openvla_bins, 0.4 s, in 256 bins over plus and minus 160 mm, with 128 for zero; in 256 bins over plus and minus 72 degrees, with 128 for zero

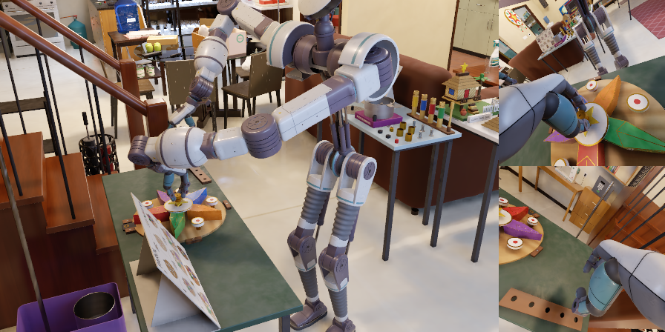R -305 -116 2234, 4 90 43, -93 19 -31, 23, tips 24 28 133, 25 89 135, 8 55 93. L -278 111 1907, 3 89 45, -71 33 -62, 19, tips 22 -40 153, 30 -80 155, 5 -78 155. Camera 1819, -3 -90 -43

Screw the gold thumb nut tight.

128 128 128 128 128 128 49 128 128 128 128 128 128 128 128 128 126 127 128 131 189 157 8 128 128 128 128 128 128 128 128 128
